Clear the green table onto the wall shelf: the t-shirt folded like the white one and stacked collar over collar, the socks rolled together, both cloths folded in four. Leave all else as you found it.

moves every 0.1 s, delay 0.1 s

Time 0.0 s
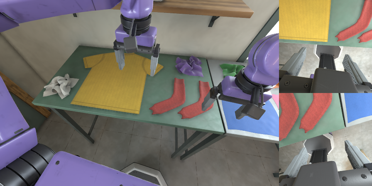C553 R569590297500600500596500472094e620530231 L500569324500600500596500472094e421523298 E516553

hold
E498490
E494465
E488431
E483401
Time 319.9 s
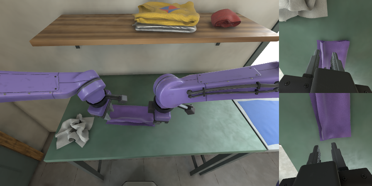C548 R521615315494598518504483598030e600534281 L468616321506598517529482594030e394538274 E500548

R520493501500499501500 L499498507502524505500
R520494501500499501500 L499499507502524505500
R520494502500499501500e522511488 L499499507501524504500
R520495502500499501500 L499499506501523504500
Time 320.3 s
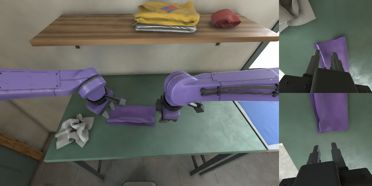C548 R528612316492598518504483598030e607536277 L468616323505598517553483583030e395538275 E500548

R520496502500499501500 L500499506501523504500
R520497502500499502500 L500500506502523505500
R521498501 L500500506502524505500
R521499501500498502500 L500501507502524504500
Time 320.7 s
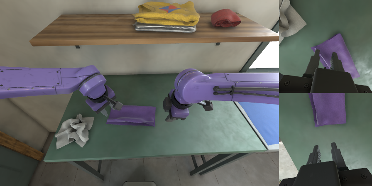C548 R534611316490598518503483598030e614540273 L468616325505598518573485567030e396537275 E500548

R521500502 L500502507501524504500
R521500502500498502500 L500503507501523504500
R521500502500498502500 L500505506501523504500
R522500502500498502500 L501506506501523504500
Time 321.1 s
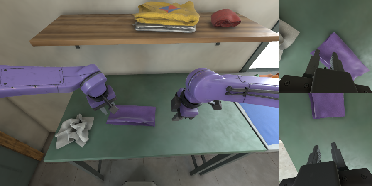C549 R540611317488598517501483598030e620544268 L468616327505598517588487546030e396538276 E500548

R522500502500498502500 L501507506501524504500
R522500502500498502500 L501507506501524504500
R522500502500498502500 L501508506501524504500
R522500501 L502509506501524504500
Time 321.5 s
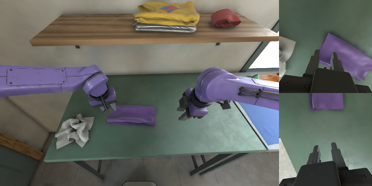C548 R547611317485597517499483598030e626549263 L468619329505598517597491522030e397538278 E500548

R521500501500498501500 L502510506501523504500
R518500501500498501500 L502509505501520503500
R515500502 L501507504501516503500
L501504502501510502500
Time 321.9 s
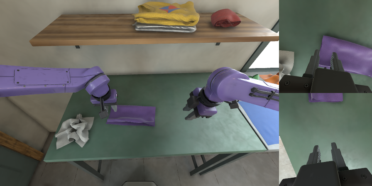C548 R553611318483597517498483598030e629554258 L469621331505598517600495499030e398539280 E500548

R505500501 L500502501
R502500500
hold
hold
L500501500
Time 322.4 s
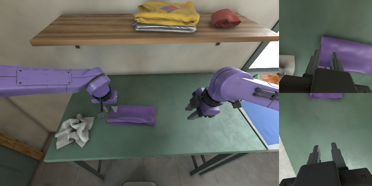C548 R554611318483597517497483598030e630555257 L469622331505598517600496495030e399539280 E500548

L500506500
L500511500
L500515499
L500517499
L500518499
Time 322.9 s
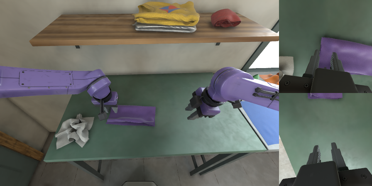C548 R554611318483597517497483598030e630555257 L469625331505598517600496495030e399541282 E500548

L500518499
L500514500
L500509500
hold
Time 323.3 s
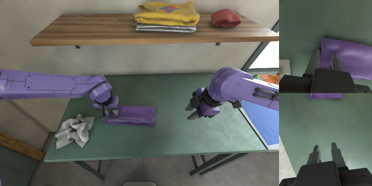C548 R554611318483597517497483598030e630555257 L469629331505598517600496495030e400542283 E500548

L500505500
L500504500
L500503500
hold
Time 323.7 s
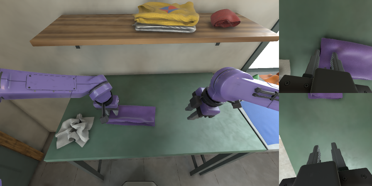C548 R554611318483597517497483598030e630555257 L469629331505598517600496495030e400542283 E500548

L500502500
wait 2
L500502500500500499490
L500502500500500499490
L500502500500500499497
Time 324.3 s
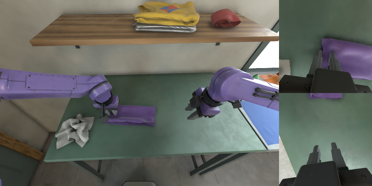C548 R554611318483597517497483598030e630555257 L469629331505598517600496495020e400542283 E500548

hold
L500503500500500500497
hold
L500502500500500500493
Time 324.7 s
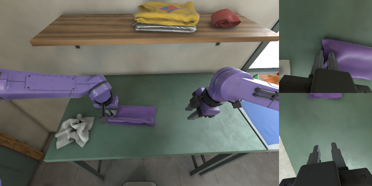C548 R554611318483597517497483598030e630555257 L469629331505598517600496495015e399542283 E500548

L500502500500500500493
hold
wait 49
L500491500500500500504
L501481500499500500511
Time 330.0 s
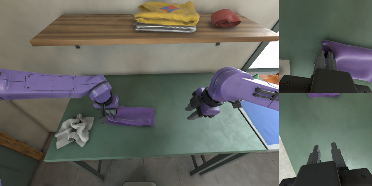C548 R554611318483597517497483598030e630555257 L469629331505598517600496495008e399542283 E500548

L504474500
L509472499499501501508
L521477497499501502500
L535481497499501503508
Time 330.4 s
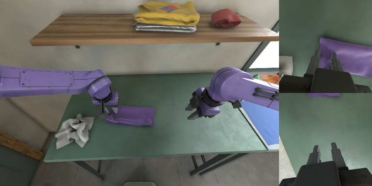C548 R555611318483597517497483598030e630555257 L471622331505598517600496494027e401539281 E500548

L547487496499501503500
L555490495499501503504
L556494495499501502500
L553497494499501502500
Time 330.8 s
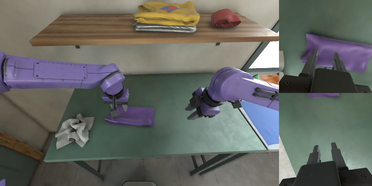C549 R554611318483597517497483598030e630555257 L484618330502599515600499493039e414535287 E500548

L550502494498501502500
L549504495498501502500
L548508495497501502500
L547510495498501502503
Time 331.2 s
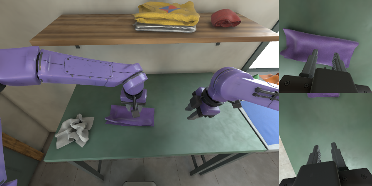C548 R554611318483597517497483598030e630555257 L500618328499599513600502492039e429536293 E500548

L543512494498501502500
L536512495498501502500
L524509496
L513505498
